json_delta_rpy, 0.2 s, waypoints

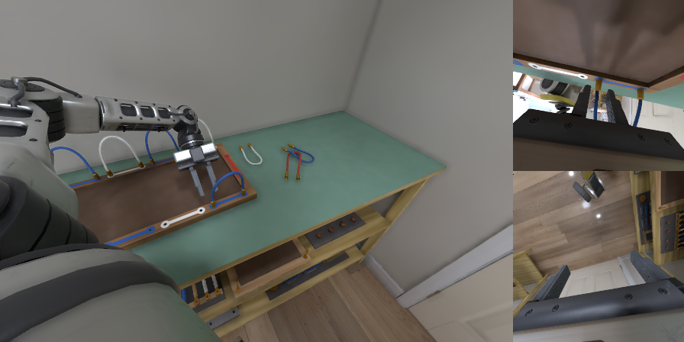R 300 -290 1054, 0 0 -100, 56 83 0, 110. L 329 371 906, -32 -64 -70, 89 -45 0, 29. Base. Head 35 41. Camera 108 49 1298, 61 44 -66, 58 -81 0

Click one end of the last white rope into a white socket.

{"right": {"position": {"x": 0.1, "y": 0.0, "z": -0.1}}, "left": {"position": {"x": 8.8, "y": 17.5, "z": 13.9}, "rotation": {"roll": 5.8, "pitch": -2.9, "yaw": -0.1}}}
